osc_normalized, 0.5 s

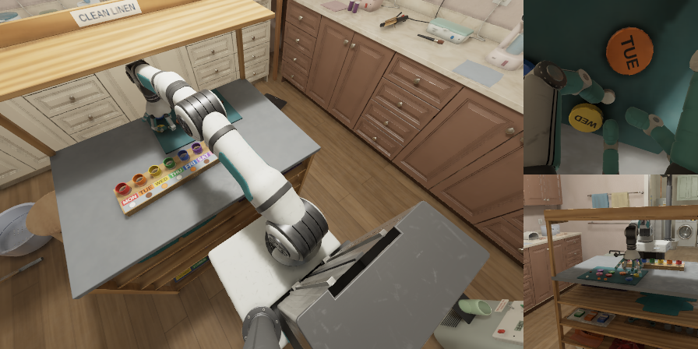R 785 113 27, 0 0 -100, -88 47 0, 33, tips 0 -25 132, 113 -36 129, 15 19 132, -14 20 133, -112 -36 129. Base. Camera 0 148 676, 43 -30 -85, -58 -82 0

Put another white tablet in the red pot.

[0.017, 0.000, -0.038, -0.003, -0.015, 0.220, 0.59, 0.000, 0.000, 0.000, 0.000, 0.000, 0.000, 0.000, 0.000, 0.000, 0.000, 0.000, 0.000, 0.000, 0.000, 0.000, 0.000, 0.000, 0.000]
